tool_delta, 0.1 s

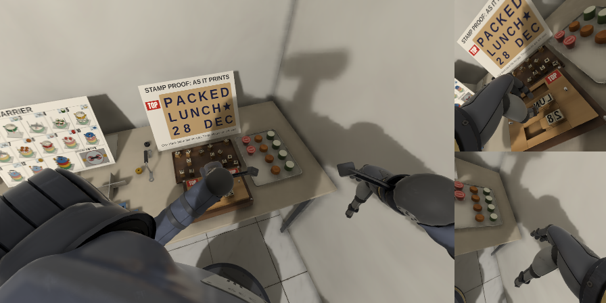R 328 448 209, 0 100 0, 49 0 87, 96, tips 15 -12 123, 21 106 124, 4 106 125, -13 107 122, -28 104 102. L -34 614 332, 0 100 0, 28 0 -96, 11, tips 15 -28 124, 16 -65 125, 7 -44 65, -10 -40 59, -21 -39 54. Base. Head 29 52. Camera 709, 0 79 61, 100 0 0

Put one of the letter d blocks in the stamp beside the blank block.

R501500500500500500500 L493451489499500529501t500500500i500499500m500503505r500500503l500500502 B500500500
